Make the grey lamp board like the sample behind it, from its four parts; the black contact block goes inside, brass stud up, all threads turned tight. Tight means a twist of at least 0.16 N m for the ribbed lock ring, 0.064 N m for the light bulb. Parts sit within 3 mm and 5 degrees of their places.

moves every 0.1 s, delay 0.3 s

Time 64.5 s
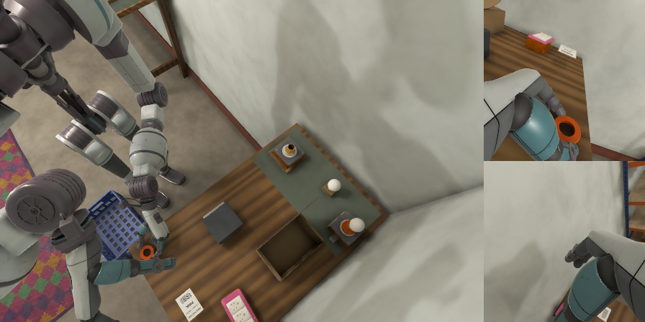C569 R457637234576562479458521412119t521486652i530630654m506630655e334628216 L409764260461560430413500549030t521477653i522408654m509446583e398746426

L500497499
hold
hold
L505495505500498500500
L512489511500496500500
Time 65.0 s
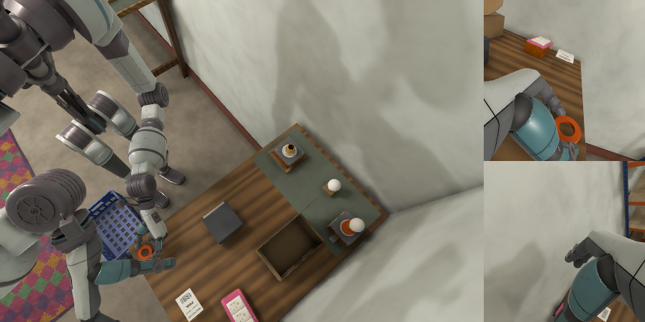C569 R457637234576562479458521412119t521486652i530630654m506630655e334628216 L409760260461560430413500549030t521477653i522408654m509445579e399746426

L522485521500493500500
L532484529500490500500e494501522
L540485536500488500500e493500526
L544486539500486500500e489500525
L546486540500485500500e487500524
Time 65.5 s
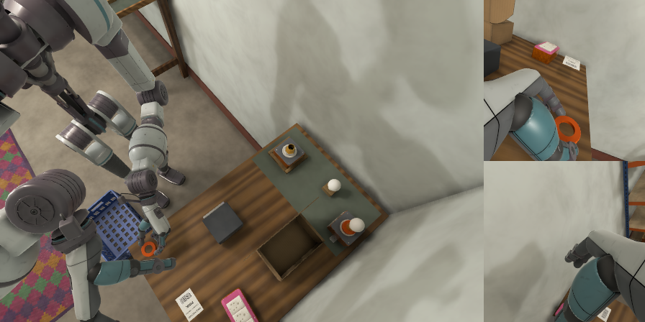C569 R457637234576562479458521412119t521486652i530630654m506630655e334628216 L414756265465560428410500544030t521477653i522408654m509445579e397746429

L546488540500484500500e487500521
L546488539500484500500
L545489538500485500500
L546489538500485499500e490499511
L547489538500484499500e492499508
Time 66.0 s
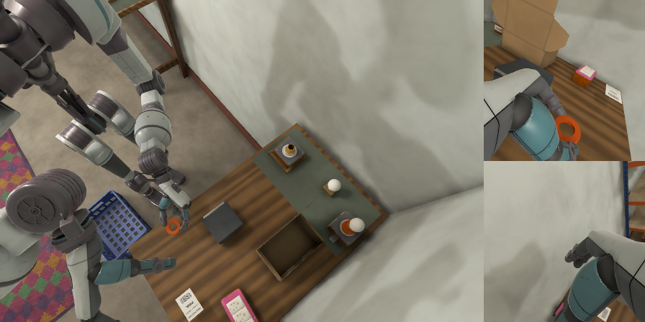C569 R457637235576562479458521412119t521486652i530630654m506630655e334628216 L438748285484560421402499520030t521477653i522408654m509445579e393746442

L548489538500483500500e492500504
L549490537500483500500e493501500
L550491537501483499500e496501497
L550491536501483499500t502488498m500499500e506499499
L550492536500482500500e517498503
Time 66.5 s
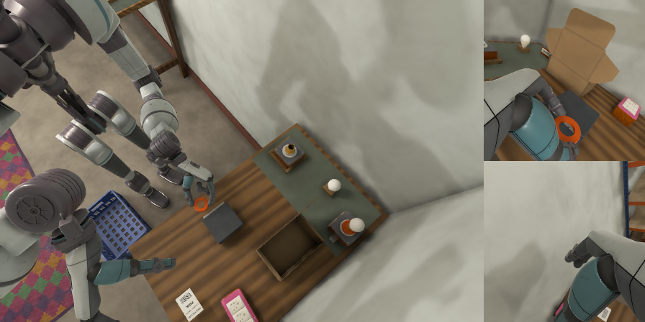C569 R457637235576562479458521412119t521486652i530630654m506630655e334628216 L464742306506559420400499492030t521477653i522408654m509445579e388745448

L551493536500482500500e516499499
L551496536501482500500e509501491
L552495535501482499500e507501485
L552497534500481500500e514500487
L552499534500481500500e523498492
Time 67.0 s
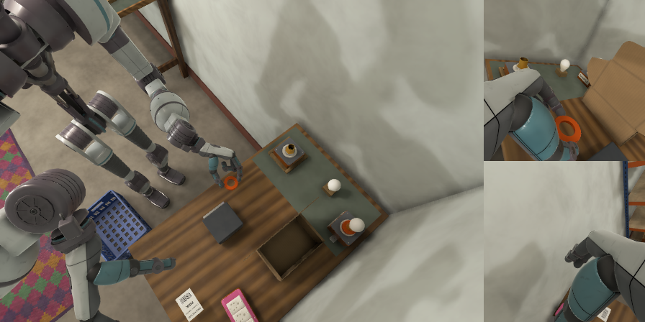C569 R457637235575562479458521412119t521486652i530630654m506630655e334628216 L491737326530559425408499462031t522477653i522408654m509444579e393745449

L553500534501481500500e528497493
L553501534501482500500e524497487
L553502534501482500500e520498481
L551503532500482499500e520498478
L546507529500483499500e519497479
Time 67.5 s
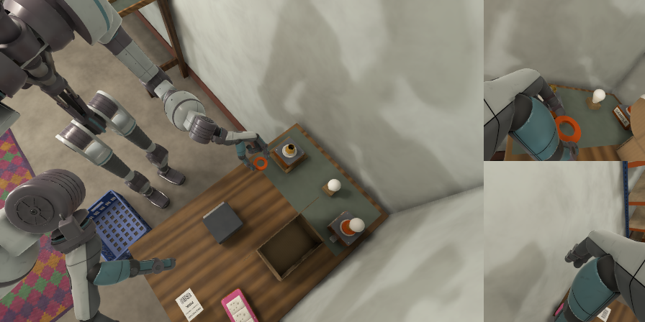C569 R457637234576562479458521412119t521486652i530630654m506630655e334628216 L520736345552559439425499434031t522477653i522408654m509444579e402744444

L539509524501486500500e522495489
L527510516501490500500e519494496
L515511510500494500500
L506507504500497500500
hold
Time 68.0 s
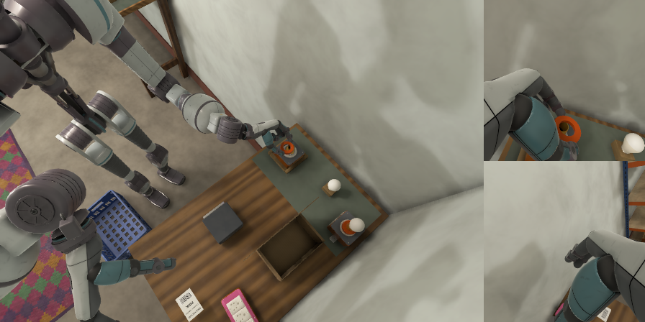C569 R457637234576562479458521412119t521486652i530630654m506630655e334628216 L546738362568559457447499415031t522477653i522408654m509444579e413742436

hold
hold
L500501499
L500503499501500500500
L499504499
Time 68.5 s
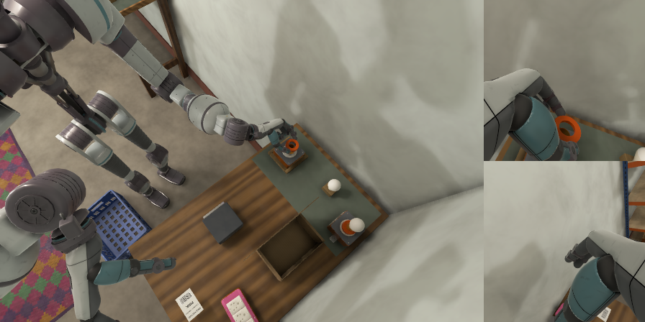C569 R457637234576562479458521412119t521486652i530630654m506630655e334628216 L550741364570559461452499412031t522477653i522408654m509444579e416741436

L499505499501500499500
L499505500
L500506500500500500500
L500506500
L500506501
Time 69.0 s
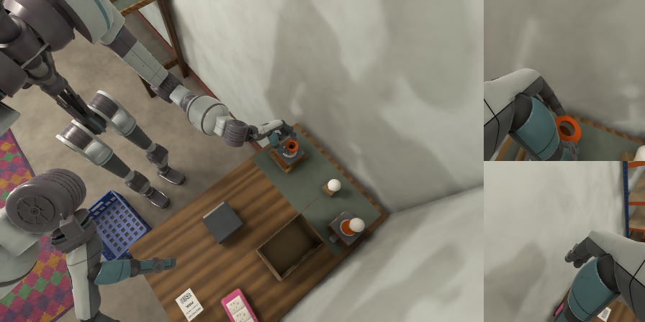C569 R457637235576562479458521412119t521486652i530630654m506630655e334628216 L550742364570559461452500412031t522477653i522408654m509444579e415742435

L500505501
L500506500
L500507500t499488498
L500499500
hold
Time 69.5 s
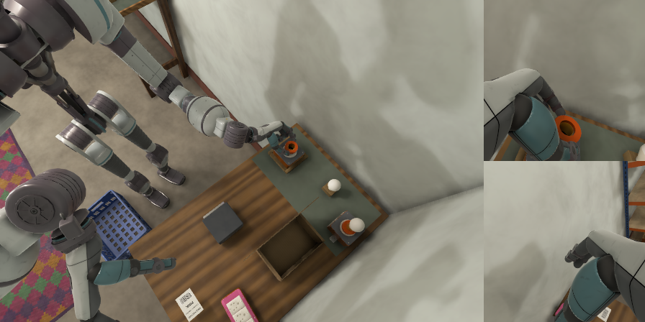C569 R457637235576562479458521412119t521486652i530630654m506630655e334628216 L550745364571559461452500412031t523477653i522408654m509444579e414742435

hold
L501500500
hold
hold
L500499500
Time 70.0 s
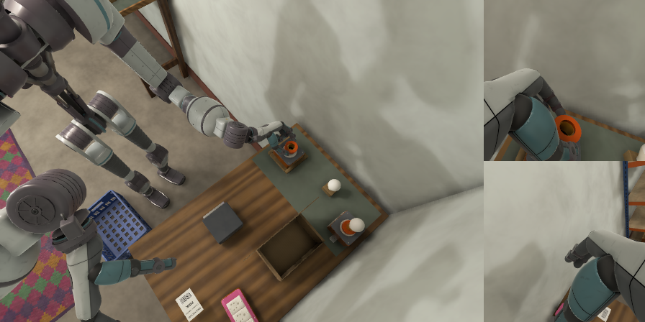C569 R457637234575562479458521412119t521486652i530630654m506630655e334628216 L550745364571559461452500412031t522477653i522408654m509444579e414742435

L500498500
L500498500
L500498500
L500498500
hold
